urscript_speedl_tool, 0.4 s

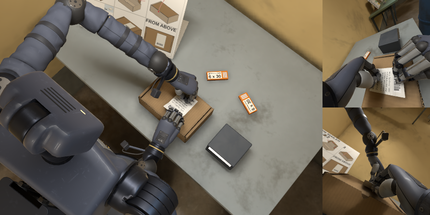R 41 1234 413, 37 49 79, 31 -87 39, 0, tips 15 39 124, 21 50 125, 4 49 126, -13 50 121, -28 49 110. L 92 1246 467, 3 99 -11, -97 6 22, 0, tips 17 -47 122, 23 -53 125, 7 -46 123, -12 -50 121, -28 -53 109. Base. Camera 1332, 0 94 33, 100 0 0

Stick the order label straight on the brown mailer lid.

speedl(in_tool([0.001, 0.007, -0.002, 0.00, 0.00, 0.00]), a=5) # right
rq_move(241) # right
set_thumb([0.000, -0.023, 0.004]) # right
set_index([0.000, 0.020, 0.003]) # right
set_middle([-0.001, 0.020, 0.004]) # right
set_ring([0.000, 0.013, 0.000]) # right
set_little([0.000, 0.011, 0.000]) # right
speedl(in_tool([-0.001, 0.001, 0.007, 0.00, 0.00, 0.00]), a=5) # left
rq_move(255) # left
set_thumb([-0.001, 0.006, 0.004]) # left
set_index([0.002, -0.003, 0.004]) # left
set_middle([-0.002, -0.003, 0.001]) # left
set_ring([0.000, 0.000, 0.000]) # left
set_little([0.000, 0.000, 0.000]) # left
set_base([0.000, 0.000, 0.000])
